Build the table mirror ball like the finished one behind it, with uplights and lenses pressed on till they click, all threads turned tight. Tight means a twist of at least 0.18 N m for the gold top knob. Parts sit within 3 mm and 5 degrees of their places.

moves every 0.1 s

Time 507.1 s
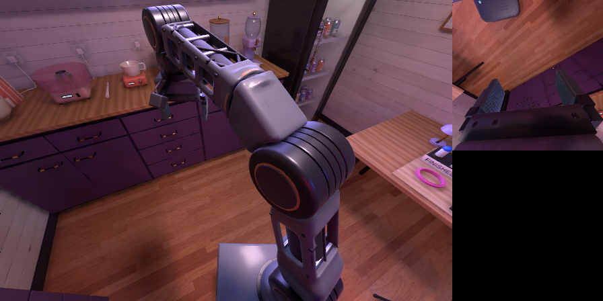C546 R472569349500600500400500503094e523543284

B510499495
B503499496
B501499492
B502499483
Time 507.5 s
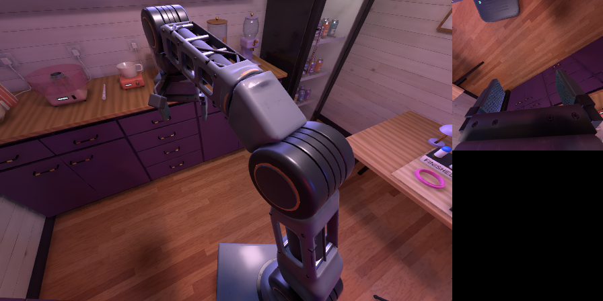C546 R472569349500600500400500503094e523543285

B503499474
R502500502 B505499466
B507499459
B508499453
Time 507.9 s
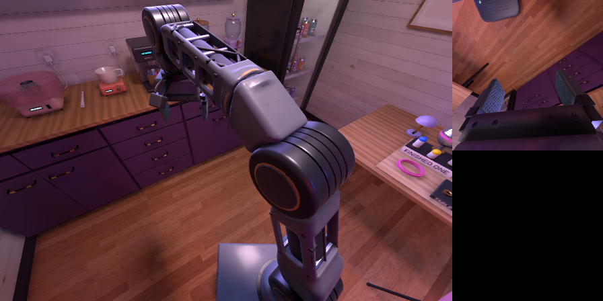C546 R472569349500600500400500503094e523543284

B508499447
B509499441
B510499435
B511499431
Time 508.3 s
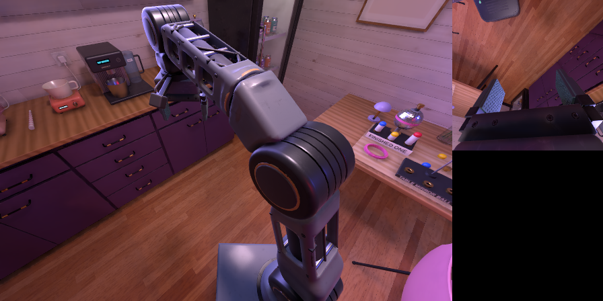C546 R472569349500600500400500503094e523543284

R501500500 B512499427
B512498424
R501500501 B512498422
B513498422
